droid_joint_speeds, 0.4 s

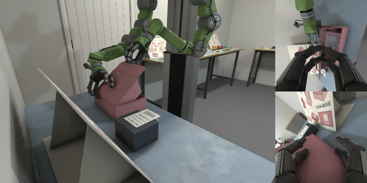R joints -1 18 25 38 83 -70 69, 680 11 910, 43 78 -45, 49 -62 -61, 79, tips 18 -48 147, 18 47 147, -18 49 147, -18 -47 146. L joints -31 -27 39 111 11 -92 45, 497 28 1022, 74 -13 -66, -65 12 -75, 0, tips 18 5 146, 18 -5 146, -18 -5 146, -18 5 146. Torso joints 774. Base. Camera 1073 623 1169, -68 -64 -36, -68 73 -2

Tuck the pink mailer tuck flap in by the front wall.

[0.00, -0.05, 0.01, 0.03, -0.01, 0.06, 0.02, 0.38, 0.000, 0.000, 0.000, 0.000, 0.000, 0.000, 0.000, 0.000, 0.000, 0.000, 0.000, 0.000, -0.02, -0.11, -0.22, 0.04, -0.23, 0.48, -0.12, 1.00, 0.000, 0.000, 0.000, 0.000, 0.000, 0.000, 0.000, 0.000, 0.000, 0.000, 0.000, 0.000, 0.000, 0.000, 0.000, 0.000]
